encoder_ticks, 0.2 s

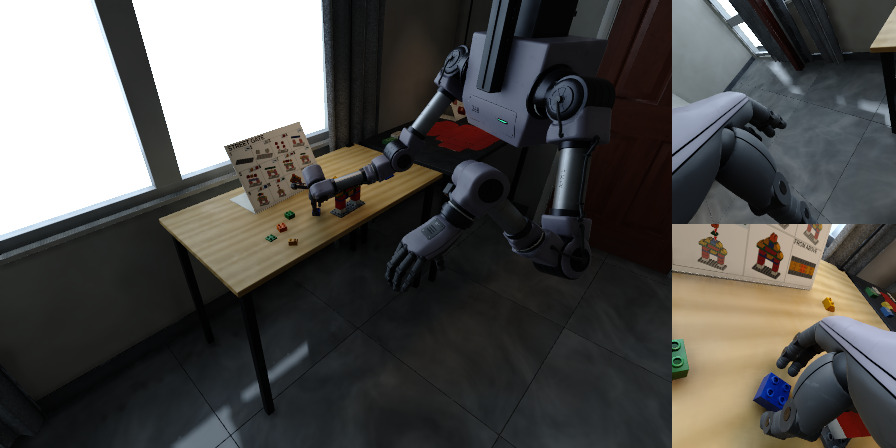R joints 29 3 48 -32 -91 113, 509 -404 29, 0 0 -100, -36 -93 0, 51, tips 15 14 124, 23 80 126, 5 80 125, -11 40 67, -27 37 59. L joints 8 26 131 23 -99 17, 460 340 288, 0 0 -100, -100 0 0, 96, tips 15 12 123, 26 -105 124, 5 -106 125, -16 -106 122, -40 -102 103. Torso joints 533. Base. Camera 777 843 789, -23 -80 -55, -96 28 -1
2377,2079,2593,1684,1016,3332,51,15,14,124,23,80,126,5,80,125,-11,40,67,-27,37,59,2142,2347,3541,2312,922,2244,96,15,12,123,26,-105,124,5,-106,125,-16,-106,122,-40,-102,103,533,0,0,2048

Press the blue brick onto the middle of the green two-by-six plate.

2381,2078,2568,1683,1035,3344,49,15,16,124,24,79,126,5,78,125,-11,39,66,-27,37,59,2142,2347,3541,2312,922,2244,96,15,12,123,26,-105,124,5,-106,125,-16,-106,122,-40,-102,103,534,0,0,2048
